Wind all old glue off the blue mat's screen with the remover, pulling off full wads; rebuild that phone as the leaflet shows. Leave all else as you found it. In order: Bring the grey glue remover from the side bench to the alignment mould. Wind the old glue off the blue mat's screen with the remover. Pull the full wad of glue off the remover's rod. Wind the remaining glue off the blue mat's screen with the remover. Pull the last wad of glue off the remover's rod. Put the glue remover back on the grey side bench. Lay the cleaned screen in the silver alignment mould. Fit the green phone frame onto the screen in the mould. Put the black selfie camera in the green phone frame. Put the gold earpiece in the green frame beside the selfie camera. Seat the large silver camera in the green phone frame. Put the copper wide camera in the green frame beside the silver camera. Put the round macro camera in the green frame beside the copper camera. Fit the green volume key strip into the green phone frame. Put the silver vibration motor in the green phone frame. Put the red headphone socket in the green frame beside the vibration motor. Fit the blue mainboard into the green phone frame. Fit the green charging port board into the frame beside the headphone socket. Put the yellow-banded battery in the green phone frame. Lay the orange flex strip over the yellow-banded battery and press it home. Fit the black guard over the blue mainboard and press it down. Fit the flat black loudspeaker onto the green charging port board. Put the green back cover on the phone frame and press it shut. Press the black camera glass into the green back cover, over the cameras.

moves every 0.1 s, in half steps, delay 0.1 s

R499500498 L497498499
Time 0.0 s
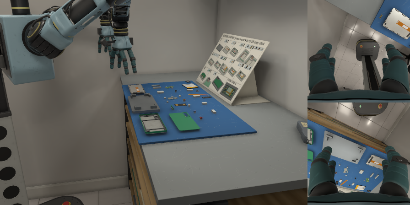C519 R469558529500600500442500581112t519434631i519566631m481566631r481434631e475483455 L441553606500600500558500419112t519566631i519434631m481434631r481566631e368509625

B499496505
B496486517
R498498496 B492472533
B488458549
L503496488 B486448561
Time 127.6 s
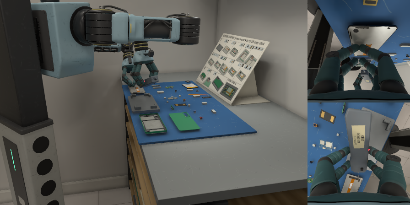C519 R494574530513597478414500449031t518476631i519524630m481527631r481476630e529517478 L474589578513577437598499520000t518507630i519494629m481492630r481509631e393538592

hold
hold
hold
hold
hold
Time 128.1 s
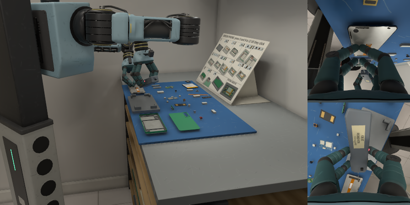C519 R494574530513597478414500449031t518476631i519524630m481527631r481476630e529517478 L474589578513577437598499520000t518507630i519494629m481492630r481509631e393538592

hold
hold
hold
hold
hold
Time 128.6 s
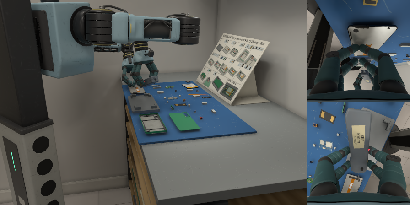C519 R494574530513597478414500449031t518476631i519524630m481527631r481476630e529517478 L474589578513577437598499520000t518507630i519494629m481492630r481509631e393538592

hold
hold
hold
hold
Ri499468484
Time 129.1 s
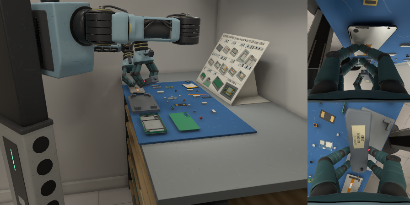C519 R494574530513597478414500449031t518476631i519524630m481527631r481476630e529517478 L474589578513577437598499520000t518507630i519494629m481492630r481509631e393538592

hold
hold
hold
hold
hold
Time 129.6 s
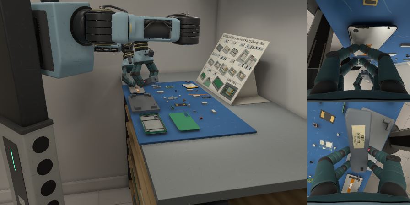C519 R494574530513597478414500449031t518476631i519524630m481527631r481476630e529517478 L474589578513577437598499520000t518507630i519494629m481492630r481509631e393538592

hold
hold
hold
hold
hold
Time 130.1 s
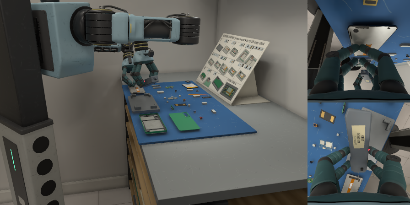C519 R494574530513597478414500449031t518476631i519524630m481527631r481476630e529517478 L474589578513577437598499520000t518507630i519494629m481492630r481509631e393538592

hold
hold
hold
hold
hold
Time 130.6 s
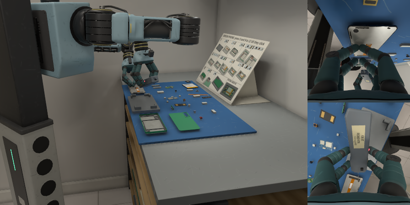C519 R494574530513597478414500449031t518476631i519524630m481527631r481476630e529517478 L474589578513577437598499520000t518507630i519494629m481492630r481509631e393538592

hold
hold
hold
hold
hold
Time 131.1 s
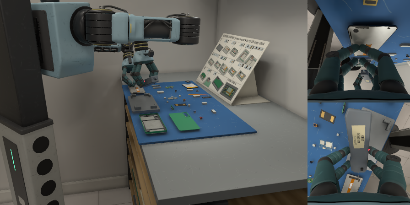C519 R494574530513597478414500449031t518476631i519524630m481527631r481476630e529517478 L474589578513577437598499520000t518507630i519494629m481492630r481509631e393538592

hold
hold
Rt501519493i499468484m499470488r499531486
Ri499468484m499470488r499531486
Ri499468484m499470488r499531486
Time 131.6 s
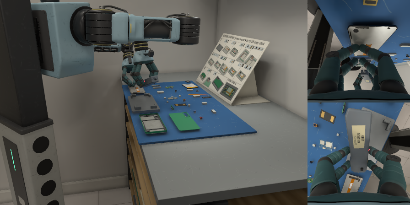C519 R494574530513597478414500449031t519476630i519524630m481527631r481476630e529517478 L474589578513577437598499520000t518507630i519494629m481492630r481509631e393538592

Ri499468484m499470488r499531486
R510500506t500519494i499468484m499470488r499531486
R529504515i499468484m499470488r499531486
R546506536502502499500
R552508559
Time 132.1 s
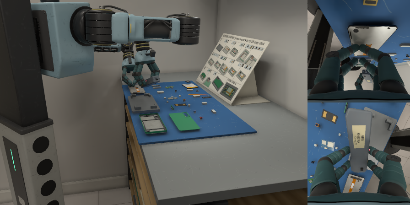C519 R496574531513597478414500449031t519476630i519524630m481527631r481476630e529517478 L474589578513577437598499520000t518508630i519494629m481492630r481509631e393538592

R538508586
R516504603
R492502614i499467484m499470489r499531487
R479498619501500497500
R472502613
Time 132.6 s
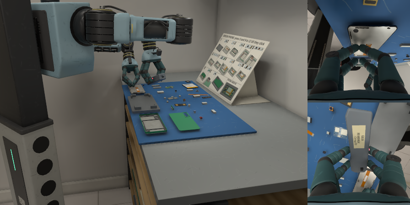C519 R501576550512597478413499450031t519476631i519524630m481526631r481475630e524518489 L474589578513577437598499520000t518507630i519493629m481492630r481509631e393538592

R467506604
R468516582e433502574
R472524553
R482526526
R491522509
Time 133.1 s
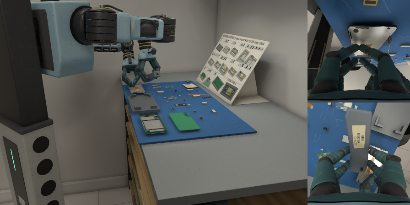C519 R496578568513597477413500450031t519476631i519524630m481526631r481475630e511518506 L474589578513577437598499520000t518508630i519493629m481492630r481509631e393538592

hold
R499506498
hold
hold
hold
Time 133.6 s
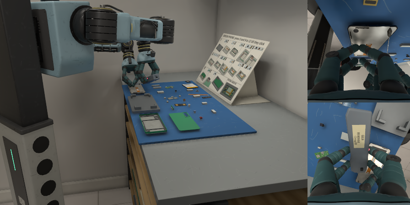C519 R495581568513597479413501450031t519476631i519524630m481526631r481475630e510519507 L474589578513577437598499520000t518508630i519493629m481492630r481509631e393538591

hold
hold
hold
R502500499
hold
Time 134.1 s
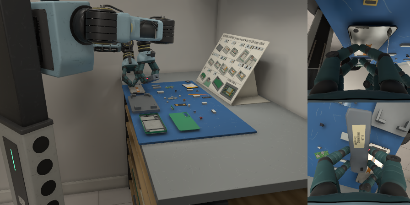C519 R495581568513597479413501450031t519476631i519524630m481526631r481475630e510519507 L474589578513577437598499520000t518508630i519493629m481492630r481509631e393538591

hold
hold
R501500497
R502498499
R502494499
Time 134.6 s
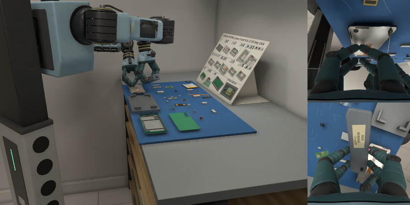C519 R496581568513597479413501450031t519476631i519524630m481526631r481475630e510519507 L474589578513577437598499520000t518508630i519493629m481492630r481509631e393538591

R502486499
R510476489
R521468475
R526470443
R527480417
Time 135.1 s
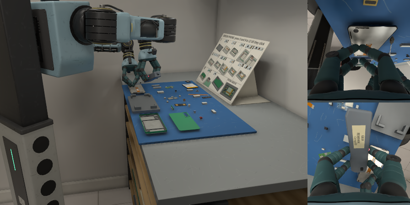C519 R498577566513597479413501450031t519476631i519524630m481526631r481475630e511518505 L474589578513577437598499520000t518508630i519493629m481492630r481509631e393538591

R524490396
R522496388e565496408
R514496385e555494410
R504496387e547494412
R482494400
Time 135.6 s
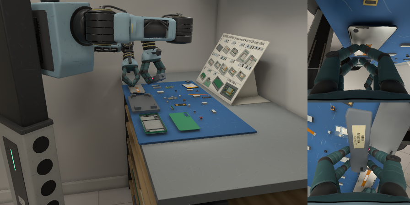C519 R502575546514597480413502450031t519476631i519524630m481526631r481475630e524517489 L474588578513577437598499520000t518508630i519493629m481492630r481509631e393538592

R463494418
R451492439
R452492454
R467496472
hold
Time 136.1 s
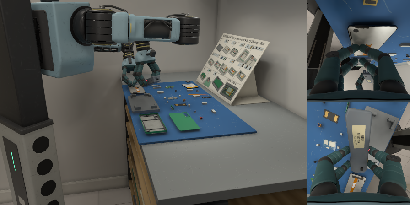C519 R495574531514597479413502450031t519476631i519524630m481526631r481475630e529517479 L474589578513577437598499520000t518508630i519493629m481492630r481509631e393538592

hold
hold
hold
hold
hold
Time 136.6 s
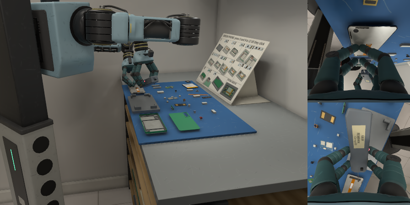C519 R494574530513597478413501450031t519476631i519524630m481526631r481475630e529517478 L474589578513577437598499520000t518508630i519493629m481492630r481509631e393538592

R497498499
hold
hold
R498498501
hold
